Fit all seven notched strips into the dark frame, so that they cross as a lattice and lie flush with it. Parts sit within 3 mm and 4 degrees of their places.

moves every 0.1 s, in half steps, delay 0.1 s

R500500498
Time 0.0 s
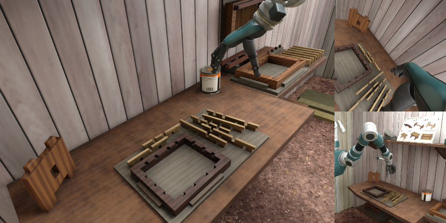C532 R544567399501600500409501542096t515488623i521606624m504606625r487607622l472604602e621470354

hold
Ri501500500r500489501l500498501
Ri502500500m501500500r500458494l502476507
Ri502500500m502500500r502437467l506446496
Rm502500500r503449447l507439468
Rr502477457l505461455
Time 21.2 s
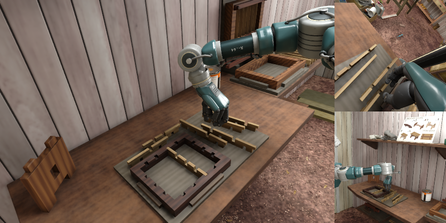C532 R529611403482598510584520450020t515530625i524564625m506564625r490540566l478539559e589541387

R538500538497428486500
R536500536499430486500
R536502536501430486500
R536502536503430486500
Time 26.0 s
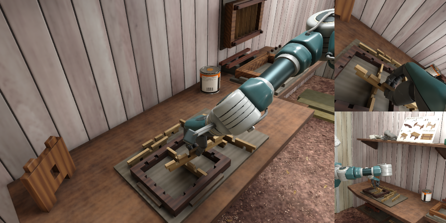C532 R512612368499600508447493584005t515538624i524558625m507558625r490542556l478542551e594543387

R478528465500478500500
R491516482
hold
hold
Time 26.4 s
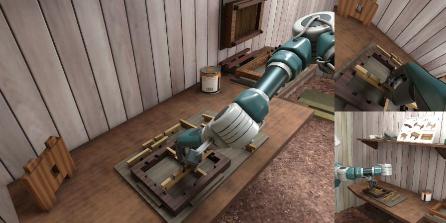C532 R507617361498600507433493574005t515538624i524558625m507558625r490542556l478542551e587545388

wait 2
R500502500500498500500
R502508500
R502512500500496498500
R502512500500496498500
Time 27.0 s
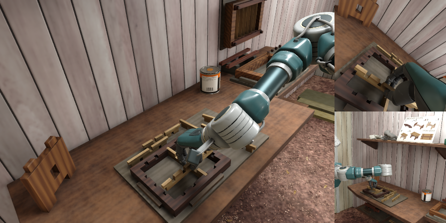C532 R507618361497600507433493573005t515538624i524558625m507558625r490542556l478542551e588545388

R502510500500496498500
R502510498
R500510498500498500500
R498512496
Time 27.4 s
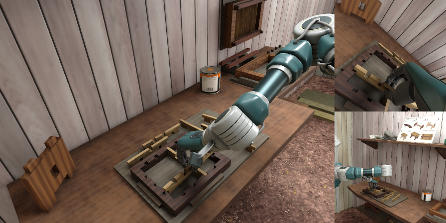C532 R507620361499600507431494572005t515538624i524558625m507558625r490542556l478542551e588546388

R500512496
R500510496
R500510498
R500506498500502500500
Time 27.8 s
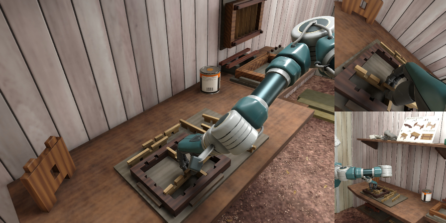C532 R507623361498600507430494571005t515538624i524558625m507558625r490542556l478542551e587547388

R500504498500506500500
R500500496500510500500
R500500496500510502500
R502502498498506502500
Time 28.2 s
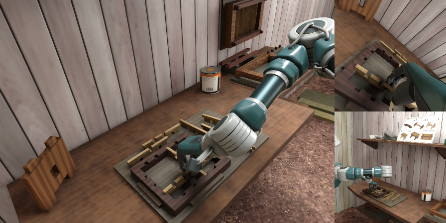C532 R507624361499600506433494574005t515538624i524558625m507558625r490542556l478542551e586548388

R504506498496498504500
R502506498496496504500
R502504498498494504500
R498502500
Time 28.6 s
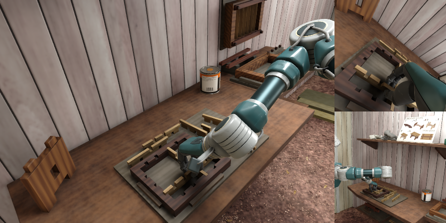C532 R507625361496600504434494575005t515538624i524558625m507558625r490542556l478542551e587549388

hold
R498500500
hold
R500502500
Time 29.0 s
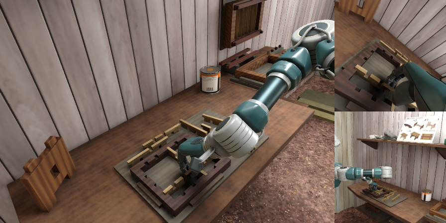C532 R507625361495600504433494574005t515538624i524558625m507558625r490542556l478542551e588549388

R502504498
R502508496
R502508496
R500504498
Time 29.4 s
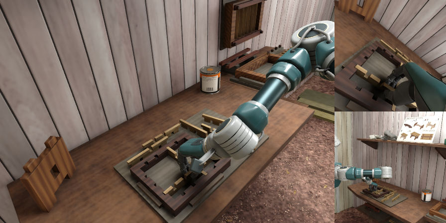C532 R507627361495600504433494574005t515538624i524558625m507558625r490542556l478542551e588550388

R500500498
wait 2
Rt501507498i499496499m500497499
R500496498t500501500i500499500m500499500
Rt500499500i500501500m500501500
